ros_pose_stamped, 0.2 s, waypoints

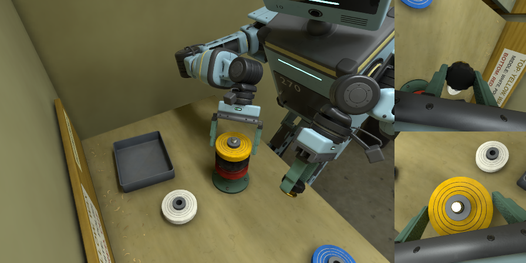R 503 67 150, 45 35 -82, 60 -80 -1, 110. L 531 278 228, 54 3 -84, 84 -1 54, 44. Camera 864 425 675, -41 -61 -68, -81 58 -3
right_pose: {position: {x: 0.5026, y: 0.0665, z: 0.1501}, orientation: {x: -0.906, y: -0.300, z: -0.283, w: 0.099}}
right_gripper: {position: 0.1100}
left_pose: {position: {x: 0.5309, y: 0.2778, z: 0.2285}, orientation: {x: 0.680, y: 0.678, z: 0.209, w: 0.185}}
left_gripper: {position: 0.0444}

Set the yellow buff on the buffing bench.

right_pose: {position: {x: 0.5027, y: 0.0664, z: 0.1500}, orientation: {x: -0.905, y: -0.300, z: -0.283, w: 0.099}}
right_gripper: {position: 0.0850}
left_pose: {position: {x: 0.5307, y: 0.2775, z: 0.2287}, orientation: {x: 0.680, y: 0.678, z: 0.209, w: 0.185}}
left_gripper: {position: 0.0338}
